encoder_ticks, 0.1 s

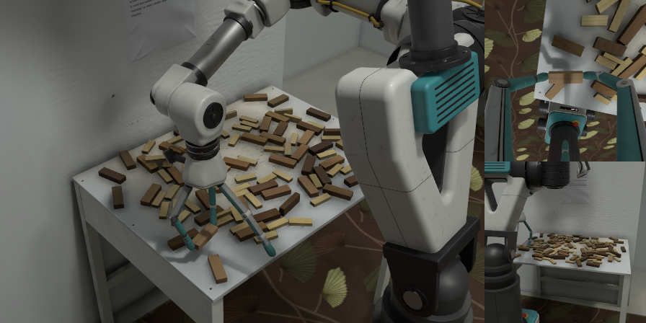R joints 111 10 -114 104 -88 67 20, 425 77 56, -7 -1 -100, -32 -95 3, 139, tips 0 -44 199, 40 23 200, -119 69 177. Torso joints 141. Base. Camera -222 681 881, 55 -59 -59, -73 -69 1
3314,2165,745,3230,1045,2807,2281,139,0,-44,199,40,23,200,-119,69,177,141,0,0,2048

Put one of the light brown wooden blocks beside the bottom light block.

3310,2120,750,3235,1036,2824,2033,124,0,-40,199,37,18,200,-119,69,177,141,0,0,2048
